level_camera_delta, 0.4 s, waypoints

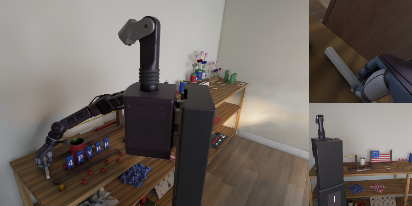R -531 677 808, -1 100 0, -70 0 -72, 6, tips 15 31 104, 17 50 105, 3 48 105, -11 45 102, -23 46 92. Base. Camera 701, 1 37 93, 100 -3 0

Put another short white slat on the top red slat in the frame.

R511455492500500500494t498514494i500491497m500495498r500498499l500500500
